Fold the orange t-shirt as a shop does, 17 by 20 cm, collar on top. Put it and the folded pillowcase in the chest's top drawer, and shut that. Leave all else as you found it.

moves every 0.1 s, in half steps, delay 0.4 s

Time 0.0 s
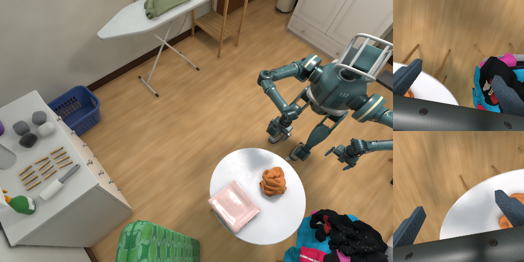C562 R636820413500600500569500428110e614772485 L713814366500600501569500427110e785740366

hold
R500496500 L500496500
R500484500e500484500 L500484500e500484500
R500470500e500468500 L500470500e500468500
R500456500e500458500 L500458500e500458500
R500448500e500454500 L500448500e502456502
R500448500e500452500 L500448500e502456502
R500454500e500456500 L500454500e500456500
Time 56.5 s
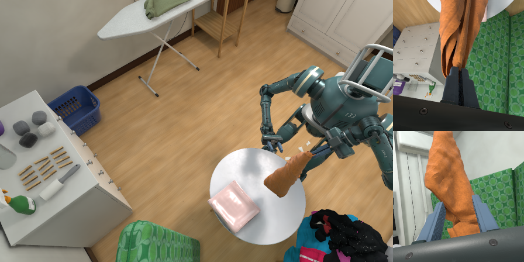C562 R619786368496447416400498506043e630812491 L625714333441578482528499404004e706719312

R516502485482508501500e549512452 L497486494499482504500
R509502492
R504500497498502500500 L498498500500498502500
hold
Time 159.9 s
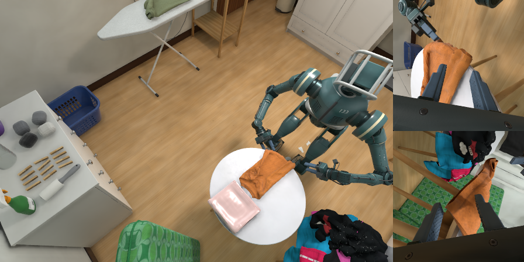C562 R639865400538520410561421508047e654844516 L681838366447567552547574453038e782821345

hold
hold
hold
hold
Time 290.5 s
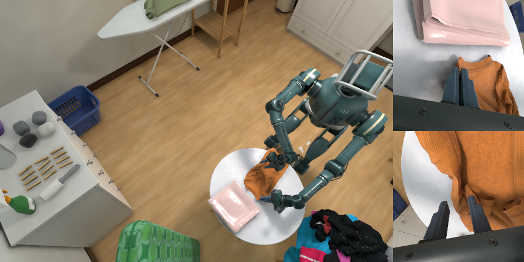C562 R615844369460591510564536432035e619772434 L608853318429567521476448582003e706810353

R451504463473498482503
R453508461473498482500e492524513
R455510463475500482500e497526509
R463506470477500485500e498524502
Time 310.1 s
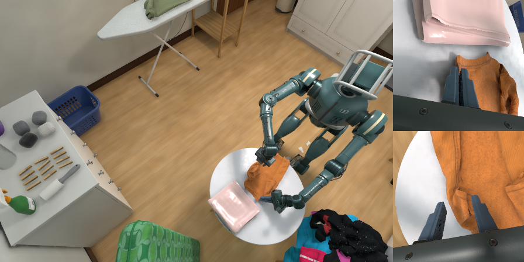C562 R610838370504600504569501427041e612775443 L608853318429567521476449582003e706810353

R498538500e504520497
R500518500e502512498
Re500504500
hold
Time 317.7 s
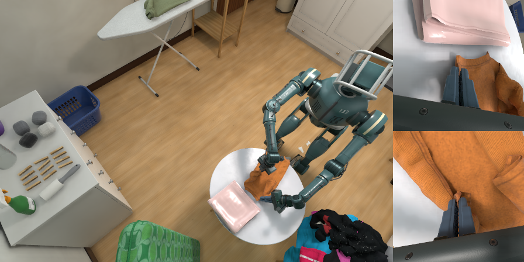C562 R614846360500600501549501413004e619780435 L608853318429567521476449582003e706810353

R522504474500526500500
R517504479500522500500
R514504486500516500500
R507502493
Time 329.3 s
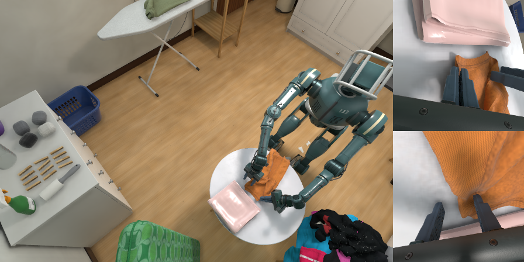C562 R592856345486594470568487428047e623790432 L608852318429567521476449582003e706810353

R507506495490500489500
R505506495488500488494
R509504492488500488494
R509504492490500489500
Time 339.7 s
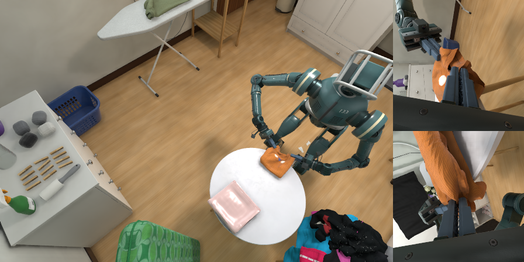C562 R642850402554538425486592536004e618817518 L666851389425535556522593471003e778847381

R507504517 L507504503
R507504515
R506502509 L502502502
hold
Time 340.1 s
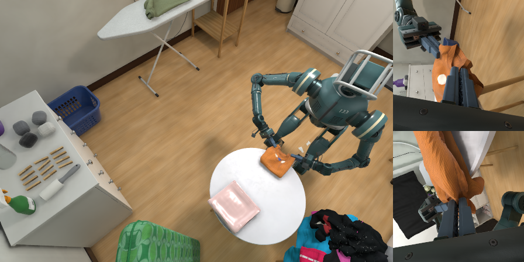C562 R643851403554538425486592536004e618816519 L667851390425535556522593471003e779847381

R500500502
hold
hold
hold
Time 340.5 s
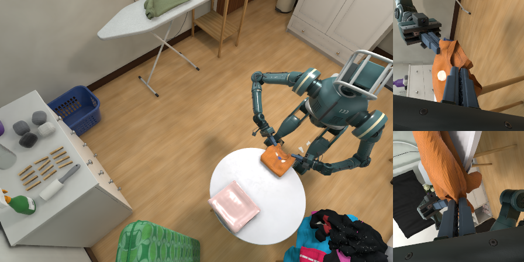C562 R644852407553538425486592536004e619814522 L668852390425535556522593471003e780847382

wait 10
L502500500
hold
hold
hold
hold
hold
hold
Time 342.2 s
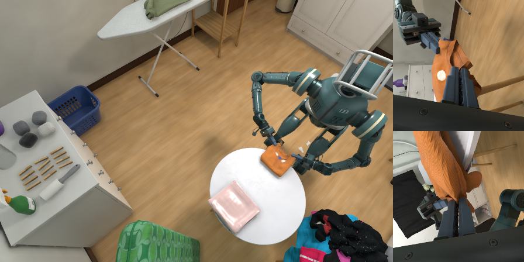C562 R644852407553538425486592536004e619814522 L668852390425535556522593471003e780847382

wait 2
R500504500500498500507
R500506500500498500520
R496508503500500500500
R493508507500500500517
R486504516
R480500528
R474494537
R468488542e509478533
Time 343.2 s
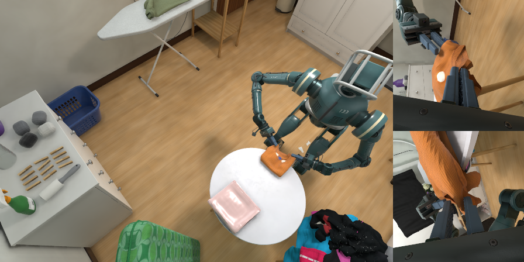C562 R644853407554538425485592536023e619815522 L668852390425535556522593471003e780847382

R469484544e516484534
R474484539500500500503e515486530
R485488523
hold
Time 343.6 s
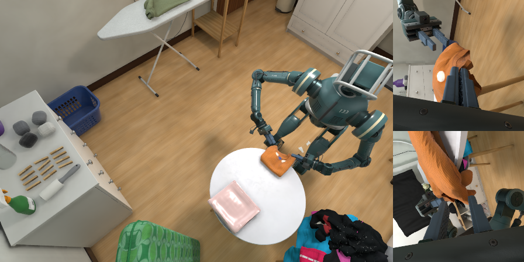C562 R640853412554538425485592536031e620812526 L668852390425535556522593471003e780847382

hold
hold
hold
hold
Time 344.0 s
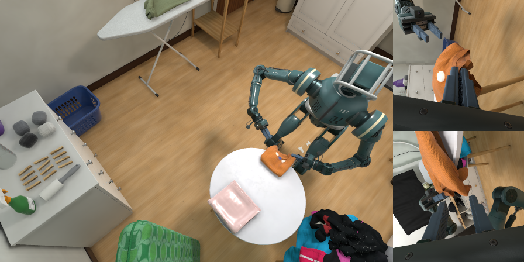C562 R635850420554538425485592536034e623809532 L668852390425535556522593471003e780847382

hold
L500504500500500502510
L500508500500500502519
L504510501500500500500
L510510500500500500511
L523508494
L536504486
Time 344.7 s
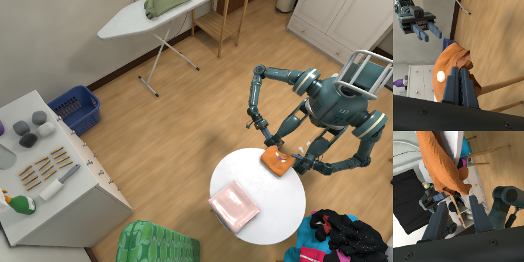C562 R635850420554538425485592536034e623809532 L668852390424534556521593471006e780847382

L545498476e535484500
L545494468500500500507
L545490462
L540486459
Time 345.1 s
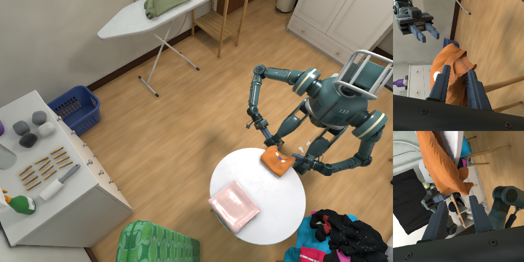C562 R635850420554538425485592536034e623809532 L671854390424534556521594472026e783846383

L530486463
L521488468
L511492480
hold
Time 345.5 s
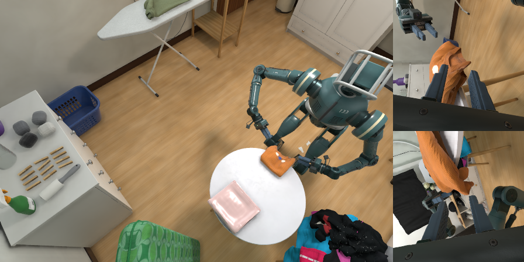C562 R635850420554538425485592536034e623809532 L680853383424534555521593471033e791842382

hold
hold
hold
R500496500 L500496500
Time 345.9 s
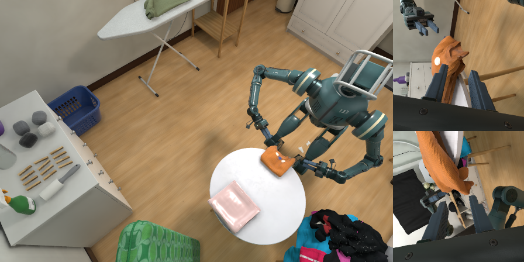C562 R635850420554538425485592536034e623809532 L685850377424534556521593471033e794840380

R500486500e500486500 L500486500e498488500
R500472500e502472500 L500472500e496472501
R500458500e500460500 L500458500e498460500
R500448500e498454502 L500448500e499456496
R500448500e498452502 L500448500e499456496
R500456500e500456500 L500456500e498458498
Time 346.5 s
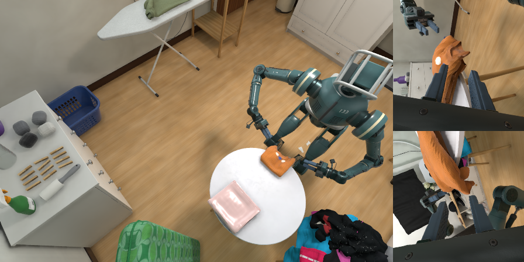C562 R635848420554538425486592536034e623808532 L685849377424534556521594472033e794839379

R500460500e500460500 L500462500e498458500
R500462500e500460500 L500462500e498458500
R500460500e500458500 L500458500e498458498
R500458500e500458500 L500458500e498458498
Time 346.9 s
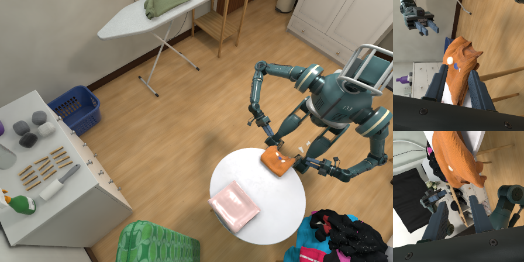C562 R635838420554538425485592536034e623798532 L685839377424534556521593471033e794830379

R500460500e500460500 L500460500e498458500
R500460500e500460500 L500460500e498458500
R500464500e502462500 L500464502e498460502
R500474500e502468498 L500474502e499464504
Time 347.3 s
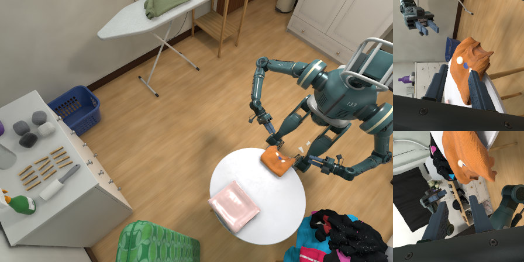C562 R635829420554538425486592536034e623789532 L685830377424534556521594471033e794821379

L500490500e498480502
Le498496500
R500500500
hold
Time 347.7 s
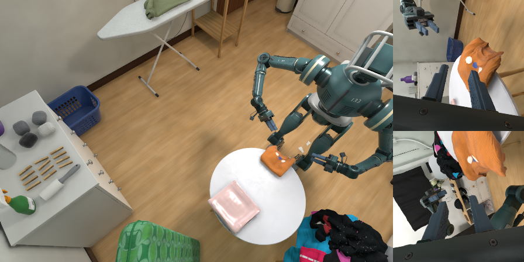C562 R635821420554538425485592536034e623781532 L685822377424534556521593471033e794812379

hold
hold
B500498500
B500495500
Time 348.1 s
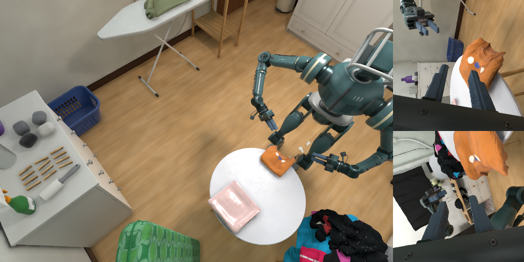C562 R635820420554538425486592536034e623779532 L685820377424534556521594471033e794810380

B501492500
B501489500
B502485500
B502482500
B502479500
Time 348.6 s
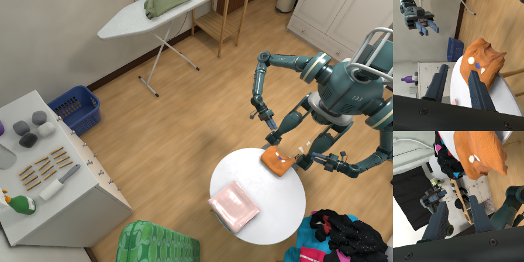C562 R634820421554538425485592536034e622779533 L684820378424534556521594471033e793810380

B502477500
B502474500
B503472499
B503469499
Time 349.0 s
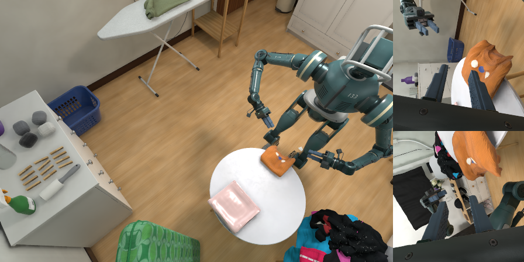C562 R629820425554538425485592536034e618779536 L679820382424534556521594471033e789810384

B503467500
B503466500
B503464500
B504463500
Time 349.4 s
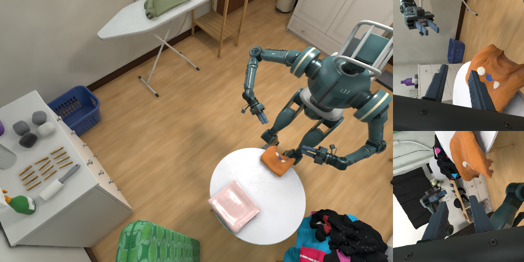C562 R620820433554538425486592536034e610779544 L671820389424534556521594471033e780810391

B504461500
B504461499
B503460499
B504460500
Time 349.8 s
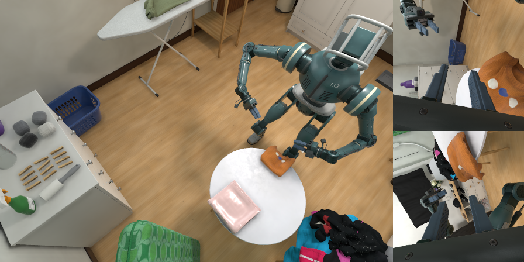C562 R609820443554538425485592536034e599779553 L659820399424534556521594471033e769810401

B504460500
B504460500
B503460499
B504461500
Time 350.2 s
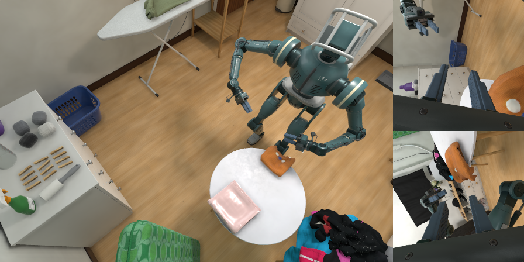C562 R596820454554538425486592536034e586779565 L647820411424534556521594471033e757810412

B504462500
B504464500
B503465499
B503467499
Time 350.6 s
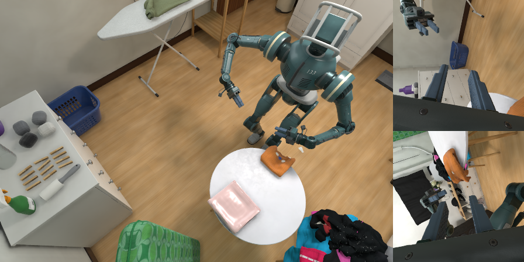C562 R583820465553538424486592536034e573779576 L634820422424534556521594471033e744810423

B503469500
B503471500
B502473500
B502476500
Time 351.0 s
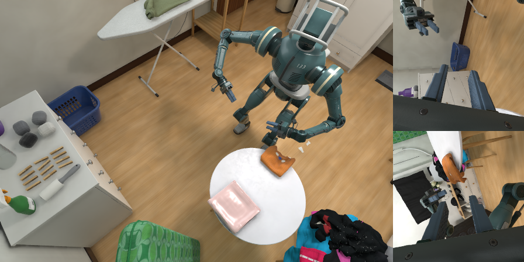C562 R572820476553538424486592536034e562779586 L622820432424534556521594471033e732810433

B502479500
B502482500
B501485500
B501488500
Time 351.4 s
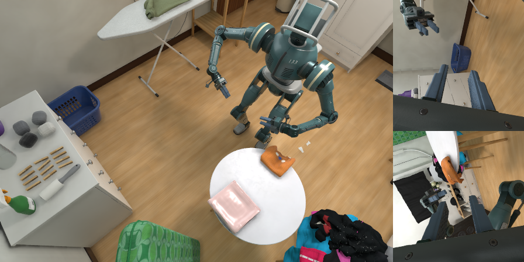C562 R563820484553538424486592536034e552779595 L613820440424534556521593471033e722810442

B501491500
B501494500
hold
B503498499
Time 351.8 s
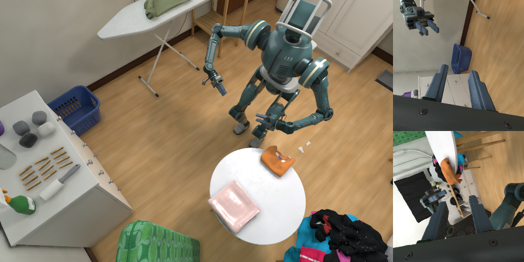C562 R557820488553538424486592536034e546779600 L608820445424534556521593471033e716810447

B508497499
B516494499
B523490500
B530487499
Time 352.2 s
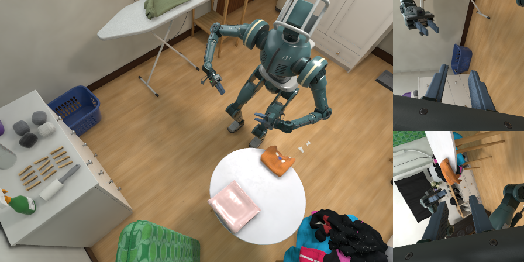C562 R555820490553538424486592536034e544779602 L606820447424534556521593471033e714810449

B536485499
B541483498
B547480498
B552478498
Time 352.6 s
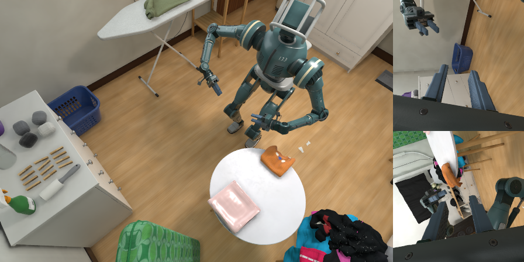C562 R548819487553538424486592536034e538779600 L598820444425534556521594471033e708810446

B556476498
B559475497
B562473497
B565472497
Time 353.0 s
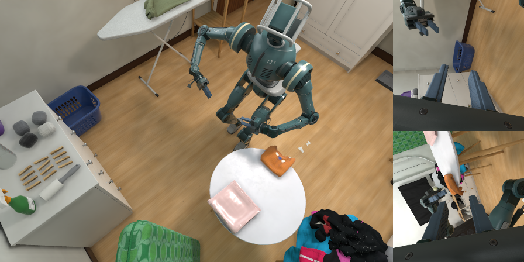C562 R529819481553538424486592536034e521779594 L579820437425534557520594471033e691810440

B567472497
B568472497
B568471497
B568471498
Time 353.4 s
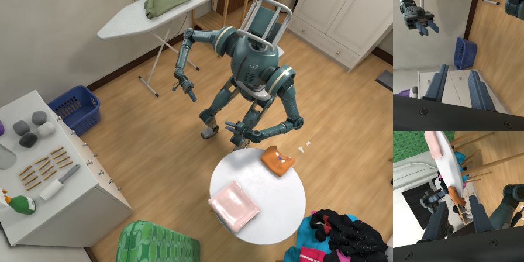C562 R503819473552538424486592536034e496779586 L552820428425534557520594471033e664810430

B566472498
B564473497
B562474497
B559475497
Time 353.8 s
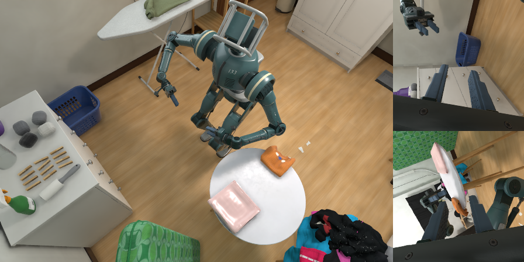C562 R473820463552538423487592536034e468779576 L522820418426534558520594471033e634810419

B555477498
B550479498
B545481498
B540483498
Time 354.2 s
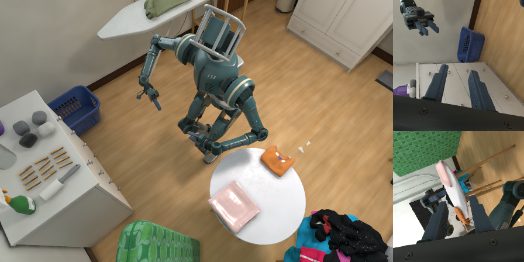C562 R444820454551538423487592536034e440779568 L493820409426534558520593471033e605810409

B534486499
B527488499
B521491499
B514494499
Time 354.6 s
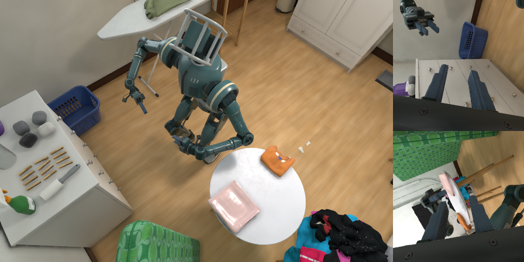C562 R425820448551538422487592537034e418779561 L473820403427534559520594471033e582810401

B507497500
hold
hold
hold
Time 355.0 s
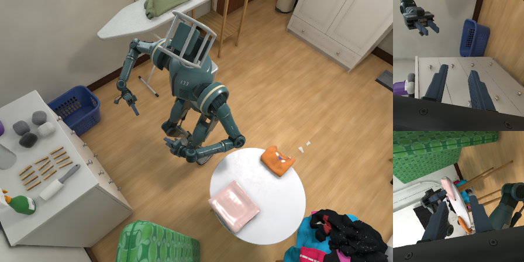C562 R411820444550538422487592537034e405779557 L460820399427534559520593470033e569810397

hold
R495500495500504500500 L502500498495504505500
R488500490500508500500e506512497 L504500497487506510503
R481500483498512500500e512524496 L505500495480510515500
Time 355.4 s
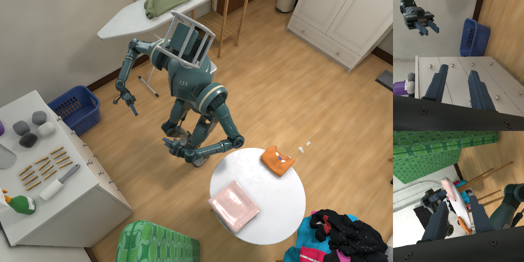C562 R410819444550538422487592537034e404779556 L459820399427534559520594470033e567810396

R474502480498514500500e513528494 L507498493475514520500
R472502476498516500500 L507498491473514523500
R472502476498516500503 L509500492473514523500
R472502476498516500500 L509500492473516523500
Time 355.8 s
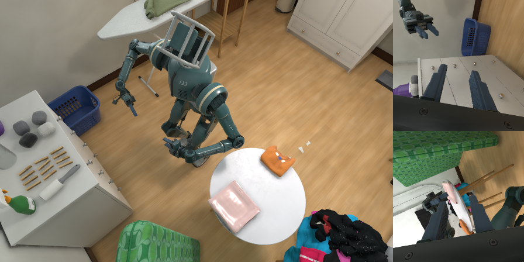C562 R409819443548538421488592537034e404780556 L459820398427534559515593466036e567810396

R472502478498518500500 L507500493471516523504
R472500478498518500500 L507500493471514521500
R472500476498518500500 L509500492473514521500
R470500477496516501500 L509498492473514523500
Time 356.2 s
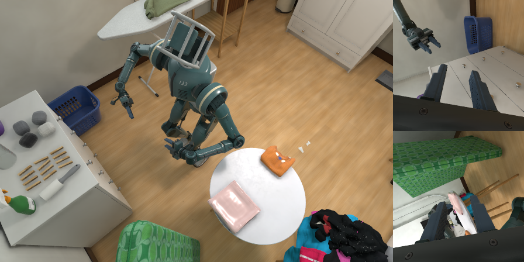C562 R404820438539537416492593537037e406784555 L461820397427533560497586449036e568810396

R472502478496516501503 L507498493473514523500
R474500476498518500500 L507500493473514523500
R475500474498518500500e490502485 L507500493473514523504
R475502474498516500500e489502484 L507500493473514523500
